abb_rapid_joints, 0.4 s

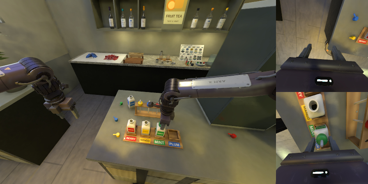R joints 118 32 -126 109 -63 15 -92, 460 -150 136, 1 -1 -100, 97 -26 1, 45. L joints 137 63 -135 102 -84 19 -58, 456 380 221, 0 0 -100, 1 -100 0, 72. Torso joints 824. Base. Camera 142 2 646, 78 0 -63, 0 -100 0
T_ROB_R: MoveAbsJ [118.1,32.1,-126.4,108.8,-63.2,15.2,-92.1], vmax, fine, tool0;
T_ROB_R: g_MoveTo 45.5;
T_ROB_L: MoveAbsJ [136.9,62.8,-135.3,102.0,-83.9,18.8,-57.6], vmax, fine, tool0;
T_ROB_L: g_MoveTo 71.6;
Set_torso [823.7];
Set_base [0.0,0.0,0.0];

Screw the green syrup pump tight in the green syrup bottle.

T_ROB_R: MoveAbsJ [119.6,30.5,-128.9,108.0,-60.9,17.0,-142.7], vmax, fine, tool0;
